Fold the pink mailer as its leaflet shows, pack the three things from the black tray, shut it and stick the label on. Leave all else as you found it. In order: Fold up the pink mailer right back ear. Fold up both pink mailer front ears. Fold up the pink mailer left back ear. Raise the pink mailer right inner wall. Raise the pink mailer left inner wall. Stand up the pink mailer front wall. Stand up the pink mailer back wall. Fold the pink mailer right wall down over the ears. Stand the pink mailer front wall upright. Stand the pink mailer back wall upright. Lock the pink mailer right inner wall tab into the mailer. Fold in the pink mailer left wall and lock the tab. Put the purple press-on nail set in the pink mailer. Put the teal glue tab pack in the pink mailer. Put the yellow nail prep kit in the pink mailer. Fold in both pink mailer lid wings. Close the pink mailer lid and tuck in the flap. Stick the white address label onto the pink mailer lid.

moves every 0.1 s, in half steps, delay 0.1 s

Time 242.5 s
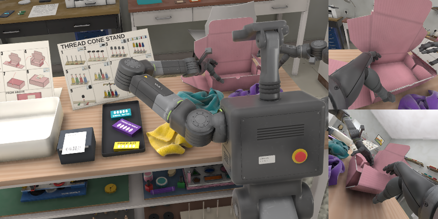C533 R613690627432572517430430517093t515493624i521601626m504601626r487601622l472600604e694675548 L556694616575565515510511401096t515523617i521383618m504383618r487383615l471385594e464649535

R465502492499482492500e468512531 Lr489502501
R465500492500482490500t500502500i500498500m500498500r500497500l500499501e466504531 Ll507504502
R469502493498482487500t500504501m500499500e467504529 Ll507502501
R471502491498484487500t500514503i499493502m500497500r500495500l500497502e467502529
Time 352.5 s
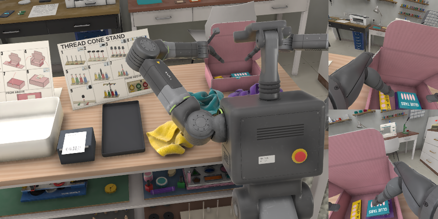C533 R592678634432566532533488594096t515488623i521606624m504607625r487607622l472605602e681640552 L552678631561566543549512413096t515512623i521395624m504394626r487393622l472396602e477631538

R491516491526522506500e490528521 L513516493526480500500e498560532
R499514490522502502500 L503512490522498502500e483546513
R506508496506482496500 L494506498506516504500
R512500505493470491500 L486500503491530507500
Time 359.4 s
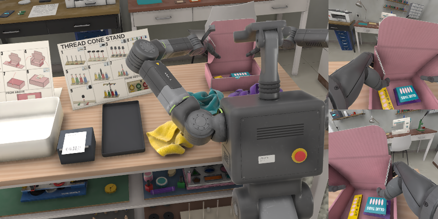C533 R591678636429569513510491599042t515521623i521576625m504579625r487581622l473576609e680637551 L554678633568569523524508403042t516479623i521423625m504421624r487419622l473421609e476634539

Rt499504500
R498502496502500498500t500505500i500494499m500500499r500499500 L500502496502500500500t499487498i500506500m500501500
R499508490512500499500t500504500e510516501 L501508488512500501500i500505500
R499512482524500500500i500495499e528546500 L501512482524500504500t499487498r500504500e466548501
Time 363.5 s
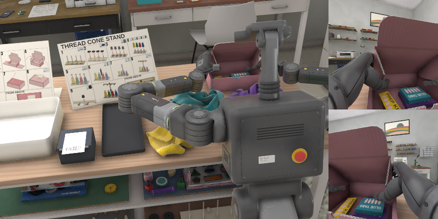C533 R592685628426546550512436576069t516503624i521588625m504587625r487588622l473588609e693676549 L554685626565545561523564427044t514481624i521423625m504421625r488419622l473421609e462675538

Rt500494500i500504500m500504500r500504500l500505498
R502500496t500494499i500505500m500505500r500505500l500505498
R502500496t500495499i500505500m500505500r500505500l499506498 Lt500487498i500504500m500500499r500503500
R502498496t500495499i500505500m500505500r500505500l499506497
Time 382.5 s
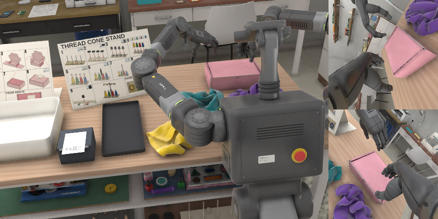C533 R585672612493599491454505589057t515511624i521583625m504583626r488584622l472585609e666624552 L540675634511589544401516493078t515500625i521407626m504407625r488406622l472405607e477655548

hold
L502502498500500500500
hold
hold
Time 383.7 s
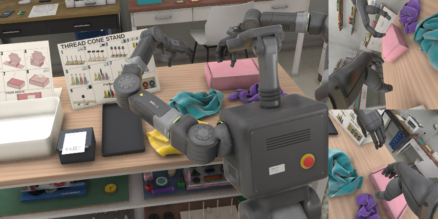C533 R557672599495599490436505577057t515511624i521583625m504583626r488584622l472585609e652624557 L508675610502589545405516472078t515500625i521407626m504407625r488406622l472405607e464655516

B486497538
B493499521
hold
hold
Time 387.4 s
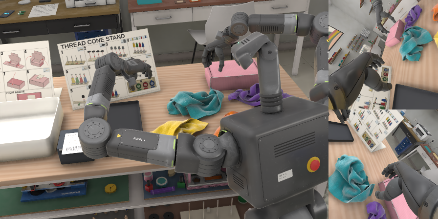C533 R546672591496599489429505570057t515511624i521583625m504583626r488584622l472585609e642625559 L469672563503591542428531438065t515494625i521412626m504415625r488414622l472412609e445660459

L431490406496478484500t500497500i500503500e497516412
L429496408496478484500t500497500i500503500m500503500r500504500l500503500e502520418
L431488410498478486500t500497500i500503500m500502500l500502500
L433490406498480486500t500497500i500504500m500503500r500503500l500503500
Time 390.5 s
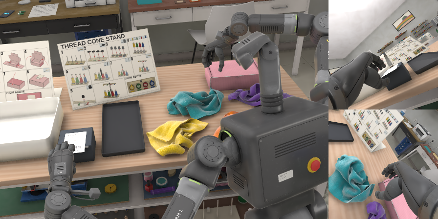C533 R546672591497599489429505570057t515511624i521583625m504583626r488584622l472585609e642625559 L418688474491553584506585448035t515478625i521428625m504428625r488428622l473425609e486706386

hold
hold
L496506514t500498500r500502500l500502500
L491512530500498502500t500492499i500503500m500502500
L489512540t500498500i501500500m499500500
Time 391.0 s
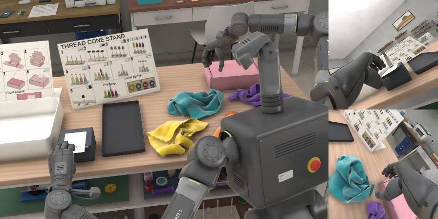C533 R546672591497599489429505570057t515511624i521583625m504583626r488584622l472585609e642625559 L417689476491553584506585447034t515477625i521428625m504428625r488429622l473426609e485706386

L491510540t500493499i500504500m500502500
L495504536t500503500i500501500m500501500
L499502528
L500500516i500499500
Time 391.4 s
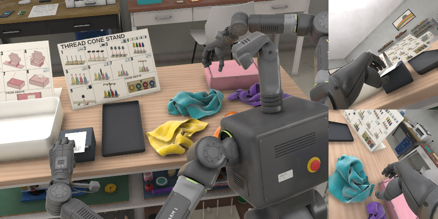C533 R546672591497599489429505570057t515511624i521583625m504583626r488584622l472585609e642625559 L415690483490553584506585448027t515473624i521431625m504430625r488430622l473427609e481706389

hold
hold
Lt500498500i500502500m500503500r500503500l500502500
Lt500496500i500504500m500505500r500505500l500505500
Li500504500r500505500
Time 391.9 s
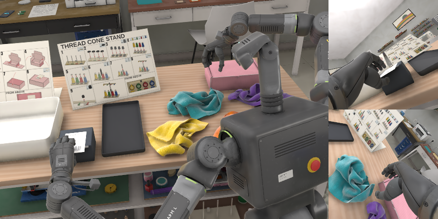C533 R546672591497599489429505570057t515511624i521583625m504583626r488584622l472585609e642625559 L415690485490553584506585448029t515475624i521431625m504431625r488431622l473428609e480706390

Lt500496500i500504500m500505500r500505500l500505500
Lt500497500i500504500m500505500r500505500l500505500
Lt500497500i500504500m500505500r500505500l500505500
Lt500497500i500505500m500505500r500505500l500505500
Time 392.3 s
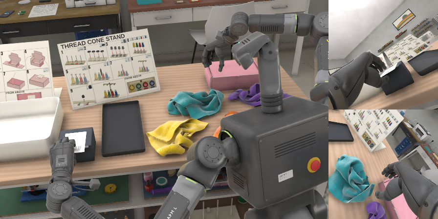C533 R546672591497599489429505570057t515511624i521583625m504583626r488584622l472585609e642625559 L415690485490553584506585448018t515471624i521436625m504438625r488437622l473435609e480706390

Lt500497500i500505500m500505500r500505500l500505500
Lt500496500i500505500m500505500r500505500l500505500
Lt500496500i500505500m500505500r500505500l500505500
Lt500496500i500505500m500505500r500505500l500505500
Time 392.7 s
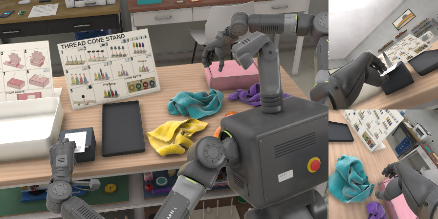C533 R546672591497599489429505570057t515511624i521583625m504583626r488584622l472585609e642625559 L415690485490553584506585448009t515467624i521442625m504444625r488444622l473441609e480706390

Lt500496500i500505500m500505500r500505500l500505500
Lt500496500i500505500l500504500
Lt500495500m500501500
Lt501487495i500507497m500504497r500504500l500505500
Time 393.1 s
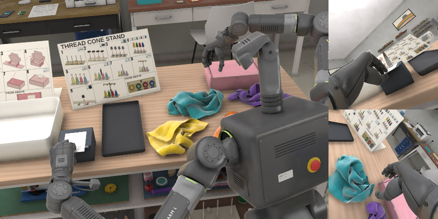C533 R546672591497599489429505570057t515511624i521583625m504583626r488584622l472585609e642625559 L415690485490553584506585448001t515464625i521447626m504448626r488449622l473446609e480706390

Lt503473487i499514493m500508495
Lt505463479i498520489m501512493r501506497
Lt505466480r501507496
Lt505466481i498520489m501513493r501508496
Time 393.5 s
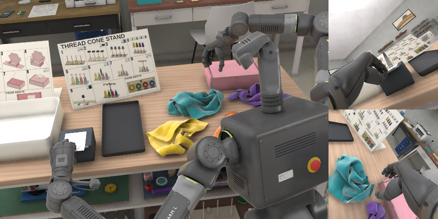C533 R546672591497599489429505570057t515511624i521583625m504583626r488584622l472585609e642625559 L415690485489552584506585448000t516459623i521449625m505448625r488450622l473451609e480706390

Lr501507497
Li498520490
hold
L502502494498500498500
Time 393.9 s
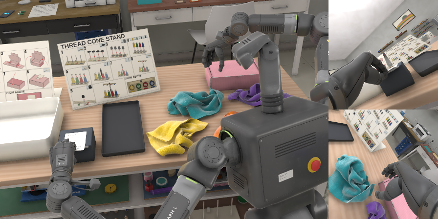C533 R546672591497599489429505570057t515511624i521583625m504583626r488584622l472585609e642625559 L415690485489552585505585448000t515459623i520449625m504448625r487450622l473451609e480706390

L504492488
L503482478
L505474466r502508496
L507468460
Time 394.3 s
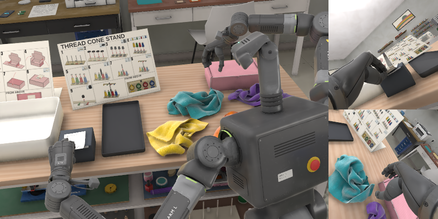C533 R546672592497599489429505570057t515511624i521583625m504583626r488584622l472585609e642625559 L415687483490553584506585448000t516458623i520448625m504449625r488452621l473451609e480706389

L507462464t504472484i499523488r500502499
L507450472
L505438480
L506426486e484474498
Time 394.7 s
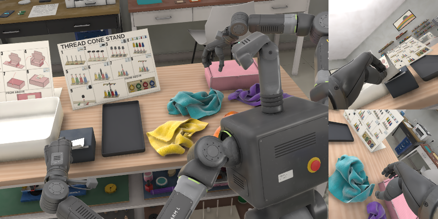C533 R546672591497599489429505570057t515511624i521583625m504583626r488584622l472585609e642625559 L416679476489553584506585447000t516456622i520447626m504449625r488456619l473451609e482703386

L506422490e476482509
L504426490
L502430492
L504448494t504473485i499524487m501513493r500501500
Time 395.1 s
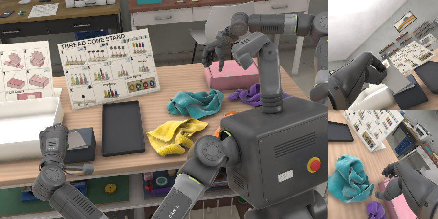C533 R546672591497599489429505570057t515511624i521583625m504583626r488584622l472585609e642625559 L416664474490553584506585447000t516456622i520447626m504449625r488456619l473451609e478699387

hold
L502492498
hold
hold
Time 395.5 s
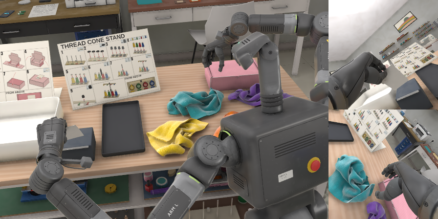C533 R546672591497599489429505570057t515511624i521583625m504583626r488584622l472585609e642625559 L416659473490553584506585447000t516456622i520447626m501449625r488457619l473451609e477695387

E499500
E486499
Lt503473486 E463496
E432492
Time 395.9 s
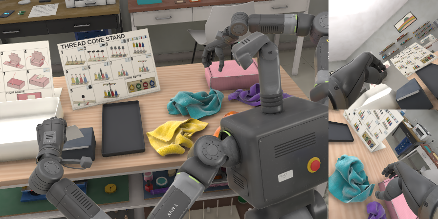C533 R546672591497599489429505570057t515511624i521583625m504583626r488584622l472585609e642625559 L416659473490553584506585447000t516456622i520447626m501449625r488457619l473451609e477695387

E400489
E373486
E353484
E340482
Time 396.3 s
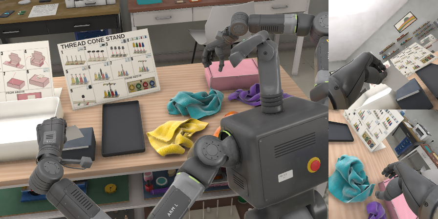C533 R546672591497599489429505570057t515511624i521583625m504583626r488584622l472585609e642625559 L416659473490553584506585447000t516457622i520447625m501450625r488457619l473451609e477696387

Lt502473485m504513492 E337482
Lt502474485i499523488 E342482
Lt501474485i499523487 E358484
E381487
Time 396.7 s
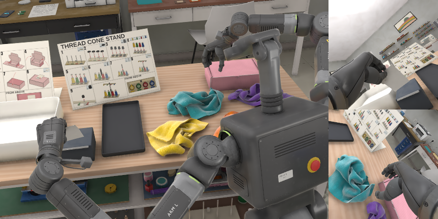C533 R546672591497599489429505570057t515511624i521583625m504583626r488584622l472585609e642625559 L416659473490553584506585447000t516457622i520447625m502450625r488457619l473451609e477696387

Lt501475486 E410490
E444494
hold
Lt501476486
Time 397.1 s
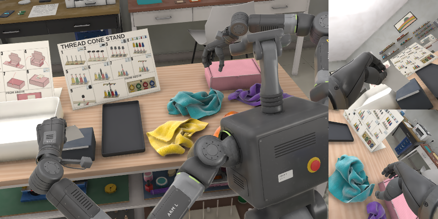C533 R546672591497599489429505570057t515511624i521583625m504583626r488584622l472585609e642625559 L416659473490553584506585447000t515457622i520448625m502450625r488457619l473451609e477696387

Li499522488m503514492
hold
Lm502513492
Li499521488m500512492
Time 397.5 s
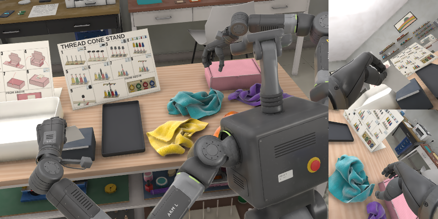C533 R546672591497599489429505570057t515511624i521583625m504583626r488584622l472585609e642625559 L416659473490553584506585447000t515457621i521448625m505450625r488457619l473451609e477696387

R504500500t500502500i500498500m500498500r500498500l500499500 L504500500t500476487
R520500509500494502500t500504500l500498500 L511496525496502500500i499522488m499512493
R539498522500488502500t500501500r500499500l501500500 L523492555490502500500t500475487
R553496532500484502500t500501500r500496500l500496500 L536486586486504499500t501475488i499522488
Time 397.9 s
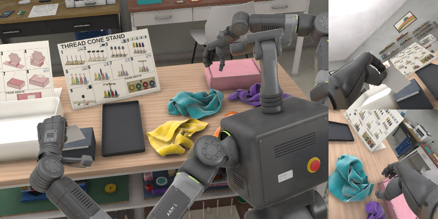C533 R546672592497599489428505569055t516512624i521582625m504582626r488582622l472584609e643625559 L417659474490554584506584447000t515457621i520448625m506450625r488457619l473451609e476695387

R558496535500482502500t500508499i500496500m500497499r500494500l500494500 L541482602484504499500m503513492
R558494535500480502500t499504500m500496500r500497500l500498500e540526502 L543480610482504499500i499523488
R558496535500480502500t499504500i500495500m500495500r500495500l500497500e538524500 L543482610482502499500
R560494537500480502500t500503500i500495500m500495500r500495500l500496500 L547484610484502499500
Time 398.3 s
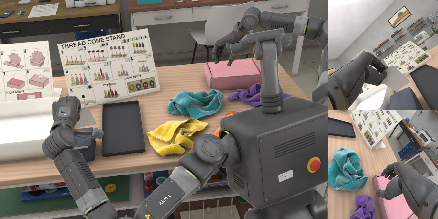C533 R558671599497599489419504559045t515518624i521578625m504578625r488578622l472580610e651631561 L425655496493564577505577436000t515457622i521448625m505450625r488457619l473451609e469685390

R566496539500478502500m500495500r500495500 L551484607486502499500
R576498546502474502500t500504500i500496500m500495500r500494500l500497500 L557486603488504499500t501474487i498523487
R588500552502470504500t500503500i500496500m500495500l500496500e528532503 L563488603490502500500
R595504559500468504500t500503500i500496500m500496500l500496500 L567492599492502500500
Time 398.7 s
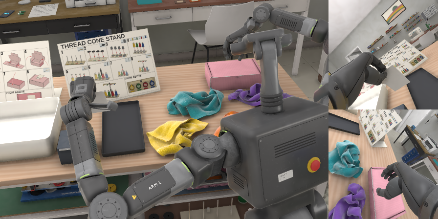C533 R572670608497599489411502545036t515521624i521573625m504572625r488571622l472575610e658638561 L435653517495571570504570429000t515458622i521449625m506450625r488457619l473451609e459674400

R601508561500466504500t500503500i500496500l500496500 L570494595
R605512563500464504500t500501500i501500500 L574496592496500500500
R605514563502464504500t500507499i500497499m500498499e481520519 L578498590
R593514558502468502500t500502500i500499500m500499500 L580500588
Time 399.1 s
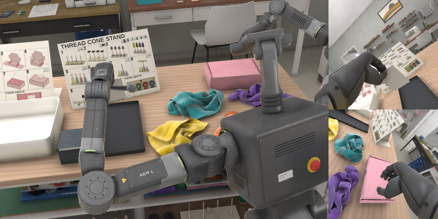C533 R592671620496599488403499523031t515523624i521569625m504569625r488569622l472571610e661645563 L449652536496574567504567426000t515458622i521449625m506450625r488457619l473451609e451669414

R580510548502472502500t500506499i500497500m500498500 L582502586t502474488
R551508528500482500500t500498501i500501501m500500501 L582504584
L582504584e483478607
R504502500 L584502580
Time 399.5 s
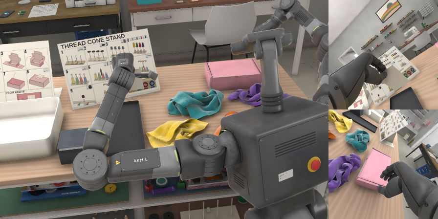C533 R605673629497599487400498508026t515527624i521568625m504568626r488569622l472571610e655648567 L465652554496575567504567426000t515458622i521449625m506449625r488457619l473451609e445667433

Rt500499500 L586502578502500500500
R500500498502500500500 L589504576
R500502498 L589506576502500500500
L591506574504500500500i498524487m500515490
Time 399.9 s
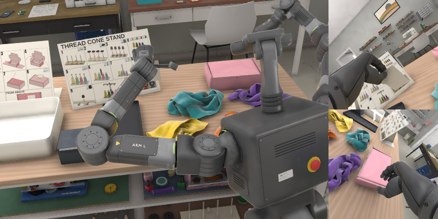C533 R605673629497599488400498507028t515525624i521569626m504568626r488569622l472571610e654648567 L482653570496574567504567426000t515458622i521449625m506449625r488457619l473451609e444663455

L593508572e529490613
L595510567506500500500e537490610
L597508563506498500500e545490608
L601512561506498500500e551496607
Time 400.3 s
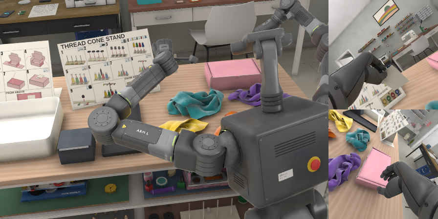C533 R605673629497599488400498507028t515525624i521569626m504568626r488569622l472571610e655648567 L500654585496572569504569428000t515458622i521449625m503450625r488457619l473451609e449662477

L601508559508498500500e559498603
L601512557508500500500e565502597
L604512555508500500500e572502591
L604514551508498500500e578502586
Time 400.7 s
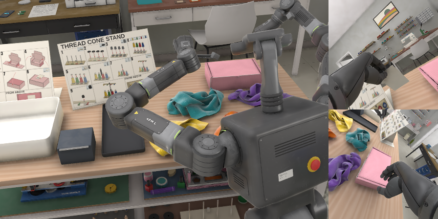C533 R605673629497599488400498507028t515525624i521569626m504568626r488569622l472571610e655648567 L520656597495569572504572431000t515458622i521449625m503450625r488457619l473451609e460662497

L604516547508498500500e582504580
L604514549510498500500e589506576
R498500496 L606514549510500500500e593506570
L606514549510500500500e597506563
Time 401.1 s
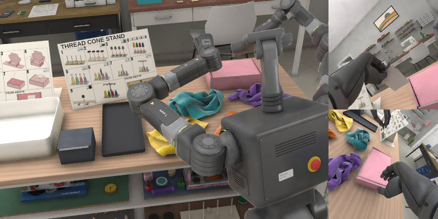C533 R605673629497599488400498507028t515525624i521569626m504568626r488569622l472571610e655648567 L541658608494565575505576435000t515458622i521449625m503450625r488457619l473451609e476662513

L604512547508498500500e602506555
L604512547508498500500e608494547
L606514547508498500500e610482537
L598512545510500500500e607484529
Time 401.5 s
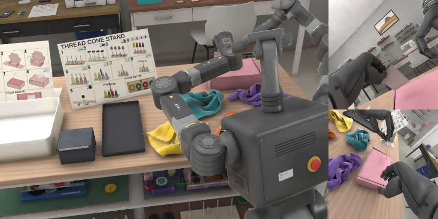C533 R605673629497599488400498507028t515525624i521569626m504568626r488569622l472571610e655648567 L562661618493561579505579439000t515458622i521449625m503450625r488457619l473451609e496663524

L588510540510500500500e603496523
L557508525
L526504509
hold
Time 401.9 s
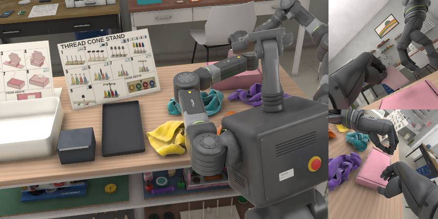C533 R606673629497599488400498507028t515525624i521569626m504568626r488569622l472571610e655648567 L578662625492558581505582443000t515458622i521449625m503450625r488457619l473451609e514662529

hold
hold
hold
hold
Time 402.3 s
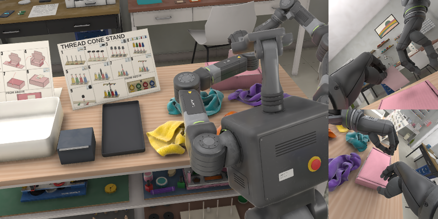C533 R605673629497599488400498507028t515525624i521569626m504568626r488569622l472571610e655648567 L578662625492558581505582443000t515458622i521449625m503450625r488457619l473451609e515662529

L496500496
Lt503474488i498525486m502515490
hold
hold
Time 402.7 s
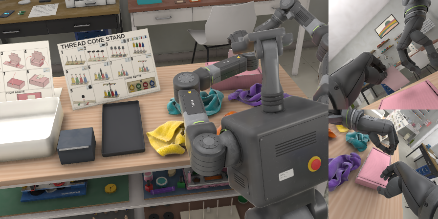C533 R605673629497599488400498507028t515525624i521569626m504568626r488569622l472571610e655648567 L577662625492558581505582443000t515458623i521449625m504450625r488457619l473451609e515662529

R490506498 L500520498
R480510499 L500538498
R472514501 L500548496
R472512501 L498540490
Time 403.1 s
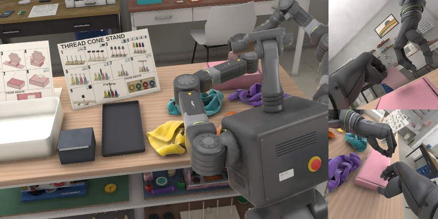C533 R603674630497599488400498507028t515525624i521569626m504568626r488569622l472571610e654648567 L578667625493558581505582443000t515458623i521449625m504450625r488457619l473451609e514664529

R474512501 L499532478e496510502
R476512501 L501528472t503472486
R474512501 L502526468i498524486
R476512501 L501528470
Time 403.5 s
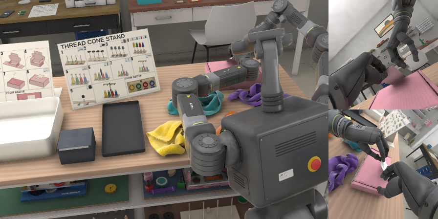C533 R598677631497599488400498507028t515525624i521569626m504568626r488569622l472571610e651649568 L578673622493557582505582443000t516459623i521449625m504450624r488457619l473451609e513668529

R484508499 L501532472
L501534474
R498500496 L501534478
L501530480e498508500
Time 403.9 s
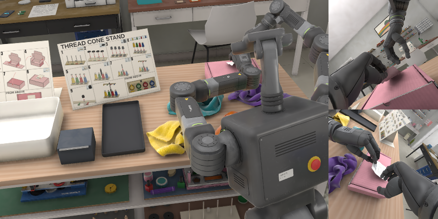C533 R595678631497599488400498507028t515525624i521569626m504568626r488569622l472571610e649650569 L578679617493557582505582443000t516459623i521450625m504450624r488457619l473451609e511672529

L499520486
L498508494
hold
hold
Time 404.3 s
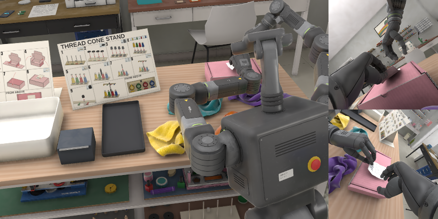C533 R595678631497599488400498507028t515525624i521569626m504568626r488569622l472571610e649650569 L578683615492557581505582443000t516459623i521450625m504450624r488457619l473451609e510673529

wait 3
R498500496
hold
hold
R474506495
R450512496e466496508
